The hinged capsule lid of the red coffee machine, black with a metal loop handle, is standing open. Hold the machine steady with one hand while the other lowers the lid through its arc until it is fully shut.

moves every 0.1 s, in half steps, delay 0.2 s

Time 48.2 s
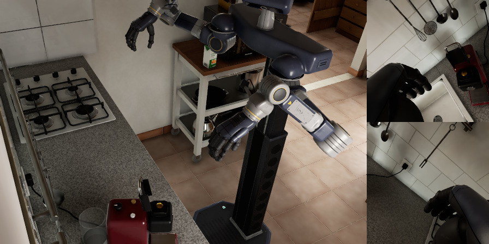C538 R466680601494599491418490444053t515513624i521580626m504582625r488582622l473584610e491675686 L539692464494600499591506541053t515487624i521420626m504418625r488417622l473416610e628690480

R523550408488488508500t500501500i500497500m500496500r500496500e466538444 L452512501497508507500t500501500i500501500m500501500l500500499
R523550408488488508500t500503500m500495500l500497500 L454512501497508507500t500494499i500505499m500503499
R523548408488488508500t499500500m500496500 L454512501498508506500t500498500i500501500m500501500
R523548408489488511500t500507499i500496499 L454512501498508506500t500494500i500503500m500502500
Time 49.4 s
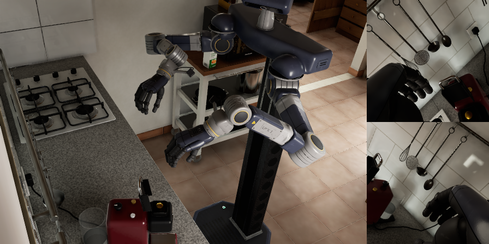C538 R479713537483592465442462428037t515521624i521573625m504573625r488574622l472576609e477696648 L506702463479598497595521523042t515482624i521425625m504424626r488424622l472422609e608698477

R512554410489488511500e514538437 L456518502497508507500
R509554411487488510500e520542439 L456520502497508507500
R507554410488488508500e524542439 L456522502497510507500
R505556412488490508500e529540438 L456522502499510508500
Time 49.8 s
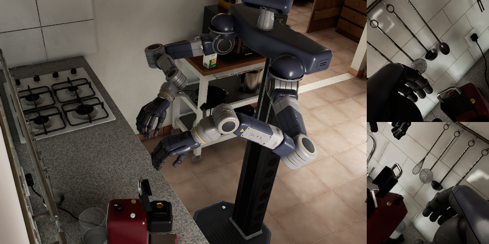C538 R482725516480588456452453426038t515520624i521573625m504573626r488574622l472576609e479704634 L496706462474596497595526516042t515482624i521425625m504424626r488424622l472422609e602701477

R501558410488490508500e533540438 L457524500499508508500
R496556417488488508500e535536439 L461526502498506506500
R493552426489490506500e536532447 L467524502498506506500
R488544444491492505500 L475520503498506506500
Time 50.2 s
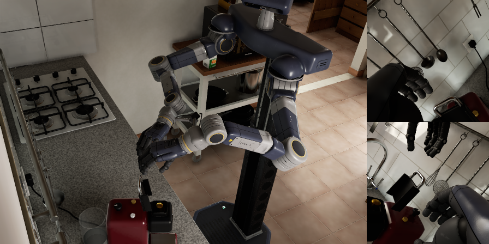C538 R483738495480583448462444426038t515520624i521573625m504573626r488574622l472576609e485712620 L486712462469595498594531510042t515482624i521425625m504424626r488424622l472422609e596705478

R483534461493496506500 L481514503499504504500
R484518481494498504500 L490508505499502504500
R493506497 L498502506499502502500
L502498505
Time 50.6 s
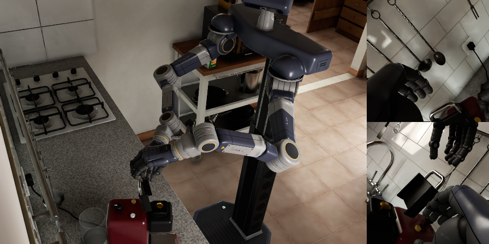C538 R481747482480579443469439427038t515520624i521573625m504573626r488574622l472576609e491718611 L480716461466594498594534506042t515482624i521425625m504424626r488424622l472422609e592708479

hold
hold
hold
hold
R500496506 L502496505
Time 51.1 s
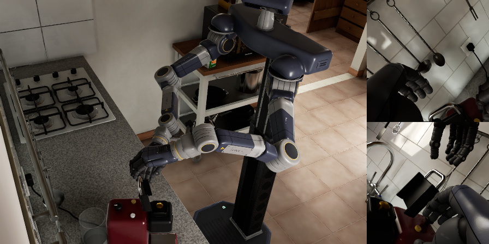C538 R481747482480579442469438428038t515520624i521573625m504573626r488574622l472576609e492719610 L480717462465594498594535505042t515482624i521425625m504424626r488424622l472422609e591708480

hold
hold
hold
hold
R498514495t500506500i500495500m500494500r500495500l500494500 L494510504t500496500i500505500m500506499r500505500l500506500
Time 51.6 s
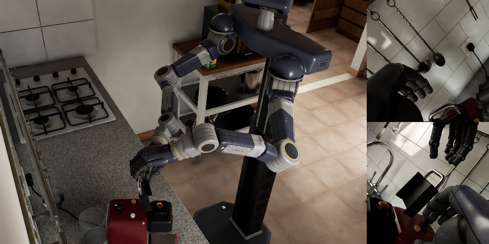C538 R481747483479579442469438428038t515520624i521573625m504573626r488574622l472576609e492719610 L480716462465594498594535505042t515482624i521425625m504424626r488424622l472422609e592708480

R495530485t500512500i500488500m500487500r500488500l500488500 L490524505
R495538481t500512500i500488500m500487500r500488500l500488500 L488532504501498498500t500496500i500505500m500506499r500505500l500506500
R493538480t500502500i500499500m500499500r500493500l500494500 L488530502t500497500i500505500m500505500r500505500l500506500
R494534483t500507498i500497499m500498499r500496500l500496500 L490526503t500497500i500505500m500504500r500505500l500505500
